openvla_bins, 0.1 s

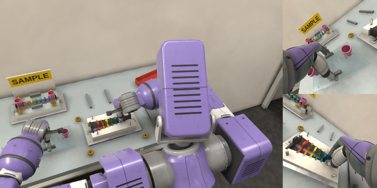R -100 105 1165, -4 72 70, -33 -67 67, 10, tips 15 29 124, 16 64 126, 6 44 75, -10 41 66. L -396 193 1085, -4 71 70, 37 66 -65, 82, tips 15 1 125, 24 -96 125, 7 -96 125, -10 -42 56. Camera 953, 4 -71 -70

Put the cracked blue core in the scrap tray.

128 128 128 128 128 128 10 128 129 128 128 126 128 128 128 128 128 128 128 128 128 128 128 128 128 179 128 128 128 128 128 128 128 128 128 128 127 127
